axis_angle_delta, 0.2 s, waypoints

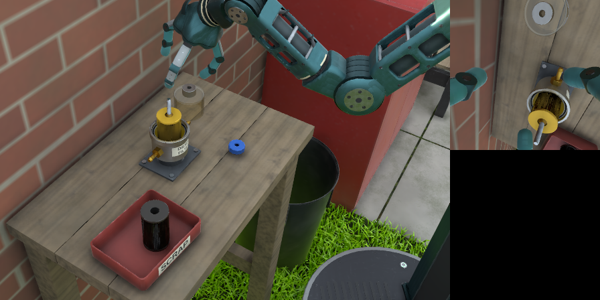R 610 -160 1005, 33 -9 -94, -58 77 -28, 89, tips 0 -53 152, 46 26 152, -46 26 152. Camera 578 771 1676, -6 -72 -70, -100 3 5

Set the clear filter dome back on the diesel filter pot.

position: -0.6 -2.5 -0.9; rotation: 0.24 -0.09 -0.97 9.8; gripper: 9.0; thumb: 0.0 0.0 0.0; index: 0.0 0.0 0.0; middle: 0.0 0.0 0.0
